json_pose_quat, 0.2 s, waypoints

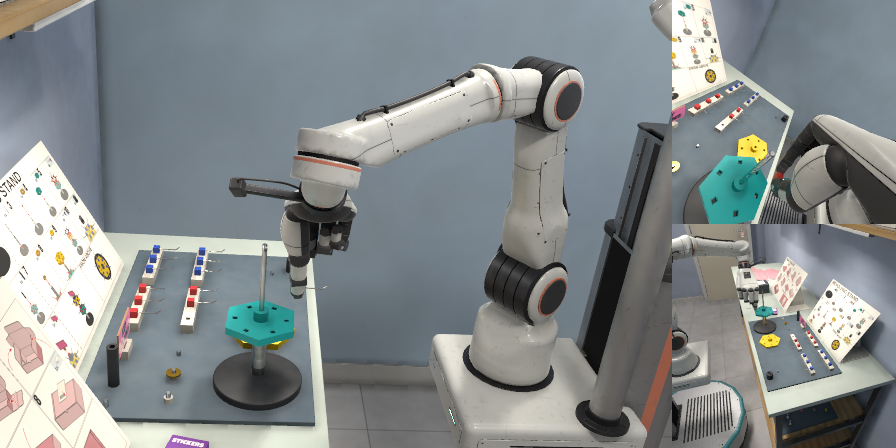R 478 111 184, 1 -4 -100, -4 -100 4, 2, tips 21 48 176, 23 78 178, 9 65 90, -15 61 79, -31 59 72. Base. Camera 543 1111 721, -11 -91 -40, -99 8 9
{"arm": {"position": [0.478, 0.111, 0.184], "rotation": [0.020, 1.000, -0.020, 0.003], "gripper": 0.002, "thumb": [0.021, 0.048, 0.176], "index": [0.023, 0.078, 0.178], "middle": [0.009, 0.065, 0.090], "ring": [-0.015, 0.061, 0.079], "little": [-0.031, 0.059, 0.072]}, "base": [0.000, 0.000, 0.000]}

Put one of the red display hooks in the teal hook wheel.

{"arm": {"position": [0.490, 0.138, 0.176], "rotation": [0.016, 1.000, -0.023, 0.001], "gripper": 0.000, "thumb": [0.022, 0.057, 0.173], "index": [0.024, 0.069, 0.175], "middle": [0.009, 0.065, 0.089], "ring": [-0.015, 0.062, 0.079], "little": [-0.030, 0.059, 0.073]}}
